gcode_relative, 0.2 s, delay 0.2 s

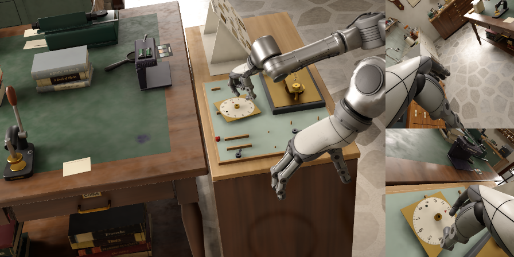R 657 -602 61, -2 3 -100, 63 -78 -4, 15, tips 16 29 122, 18 73 124, 6 47 80, -11 43 72. L 633 237 435, 0 0 -100, -100 0 0, 104, tips 9 10 133, 25 -112 135, 6 -113 135, -11 -113 131. Base. Camera 830 1005 1172, 1 -80 -60, -99 9 -13

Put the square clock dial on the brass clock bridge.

T1 G91 G1 X2.9 Y-0.2 Z-0.8 A0.0 B0.0 C0.0 S15.8
